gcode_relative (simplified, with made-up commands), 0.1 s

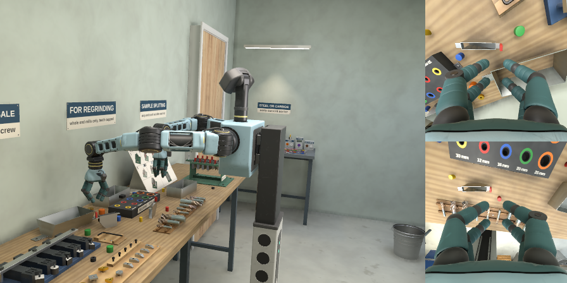R 450 4 197, 0 -1 -100, 20 -98 1, 21, tips 18 -19 131, 19 19 131, -19 19 131, -19 -19 131. L 611 309 133, 0 0 -100, 50 87 0, 22, tips 19 19 131, 19 -19 131, -19 -19 131, -19 19 131. Base. Camera -319 1590 623, 30 -94 -14, -95 -31 5

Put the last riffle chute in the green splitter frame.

T1 G91 G1 X-0.5 Y0.0 Z0.2 A0.0 B0.0 C0.0 S22.2
T2 G91 G1 X-0.5 Y0.0 Z0.3 A0.0 B0.0 C0.0 S22.1
M100 (base) 0.7 9.5 0.0
